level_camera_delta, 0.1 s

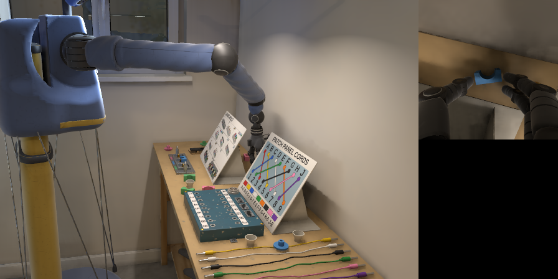R 257 670 1886, 8 100 5, 38 2 -93, 61, tips 0 -43 177, 15 40 178, -15 41 178. Base. Camera 1566, 1 27 96, 100 -2 0

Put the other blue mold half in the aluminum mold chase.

R500502499500500500499t500499500i500500501m500500500
